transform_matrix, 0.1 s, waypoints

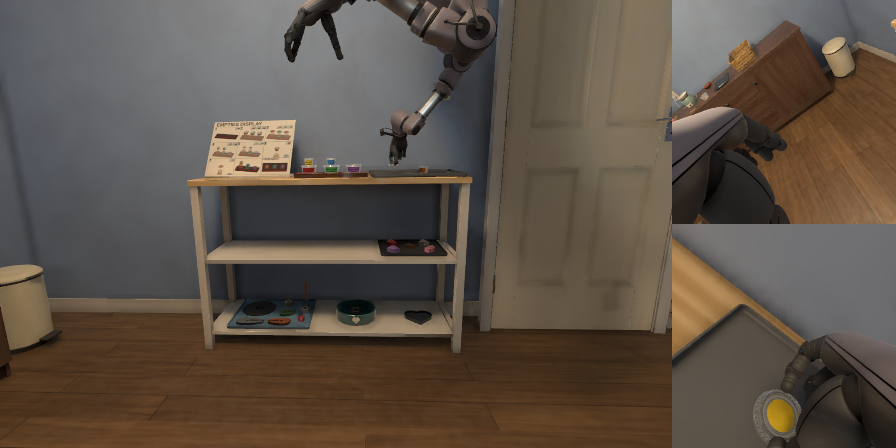R 46 -479 842, 0 0 -100, -3 -100 0, 24, tips 15 19 109, 23 74 110, 5 44 69, -11 41 61, -27 39 56. L 346 287 1141, 0 0 -100, -100 0 0, 96, tips 15 12 123, 26 -105 124, 5 -106 125, -16 -106 122, -40 -102 103. Base. Camera 279 1209 913, 3 -98 -20, -100 -2 -2
right matrix: 0.999 -0.033 0.001 0.046 -0.033 -0.999 0.001 -0.479 0.001 -0.001 -1.000 0.842; gripper: 0.024; thumb: 0.015 0.019 0.109; index: 0.023 0.074 0.110; middle: 0.005 0.044 0.069; ring: -0.011 0.041 0.061; little: -0.027 0.039 0.056
left matrix: 0.001 -1.000 0.000 0.346 -1.000 -0.001 0.000 0.287 0.000 0.000 -1.000 1.141; gripper: 0.096; thumb: 0.015 0.012 0.123; index: 0.026 -0.105 0.124; middle: 0.005 -0.106 0.125; ring: -0.016 -0.106 0.122; little: -0.040 -0.102 0.103
base: 0.000 0.000 0.000

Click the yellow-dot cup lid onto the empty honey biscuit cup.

right matrix: 1.000 -0.031 0.000 0.120 -0.031 -1.000 0.000 -0.465 0.000 0.000 -1.000 0.859; gripper: 0.010; thumb: 0.017 0.031 0.106; index: 0.022 0.063 0.106; middle: 0.005 0.044 0.068; little: -0.027 0.039 0.055
